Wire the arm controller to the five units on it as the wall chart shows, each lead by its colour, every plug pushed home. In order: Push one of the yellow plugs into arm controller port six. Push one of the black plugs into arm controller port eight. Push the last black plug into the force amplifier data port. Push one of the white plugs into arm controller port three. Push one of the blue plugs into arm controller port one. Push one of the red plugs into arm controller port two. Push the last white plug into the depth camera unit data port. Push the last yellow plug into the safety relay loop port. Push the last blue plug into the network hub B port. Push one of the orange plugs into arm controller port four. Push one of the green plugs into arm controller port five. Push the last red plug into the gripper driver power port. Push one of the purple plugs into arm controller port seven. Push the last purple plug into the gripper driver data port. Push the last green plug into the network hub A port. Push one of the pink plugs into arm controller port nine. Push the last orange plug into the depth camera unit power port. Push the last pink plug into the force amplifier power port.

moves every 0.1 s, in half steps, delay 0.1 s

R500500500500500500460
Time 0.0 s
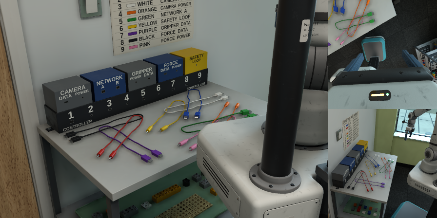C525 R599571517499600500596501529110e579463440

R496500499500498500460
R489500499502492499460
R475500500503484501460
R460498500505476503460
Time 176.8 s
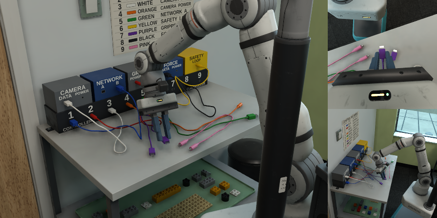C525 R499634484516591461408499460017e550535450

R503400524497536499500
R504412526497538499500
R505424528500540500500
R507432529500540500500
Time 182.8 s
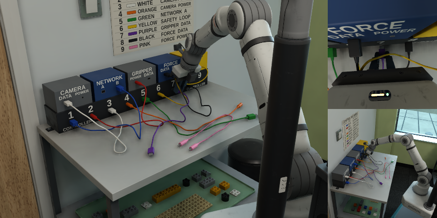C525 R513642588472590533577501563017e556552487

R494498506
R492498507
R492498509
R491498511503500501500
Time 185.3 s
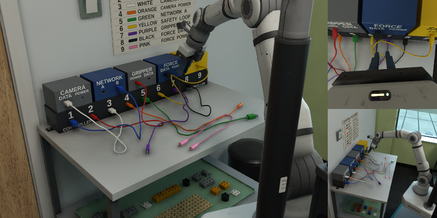C525 R517617573466589530566500575018e562541472

R515450407501462504500
R511460408501460504500
R508468412501460504500
R505474417502460506497
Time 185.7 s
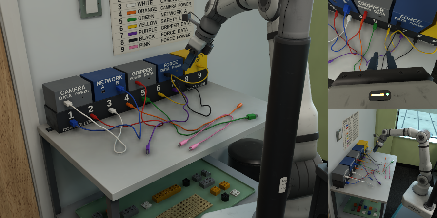C525 R519607554457588521543500590023e567534456

R502478420500460506500
R499482423499460504500
R497488425499460504500
R496490428499460504500
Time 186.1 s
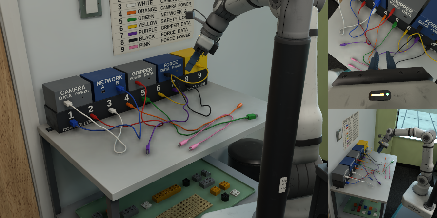C525 R519602538449586508516500599020e571531445

R495492430499460504500
R491496433499460504500
R490498436499460504500
R487500439497460505500
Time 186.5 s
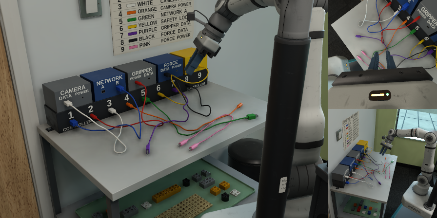C525 R518601523446584494487499599020e572530439

R485502440497460505500
R484504442497460505500
R482506445497460505500
R479508448497460505500
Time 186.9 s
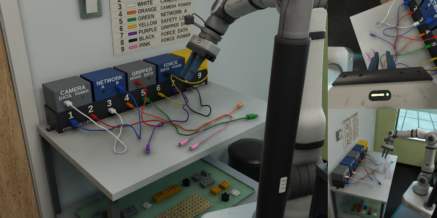C525 R515601511447582477459499591020e572530438

R478510450497462505500
R477514453495462504500
R475516455495460504500
R472518459497460503500
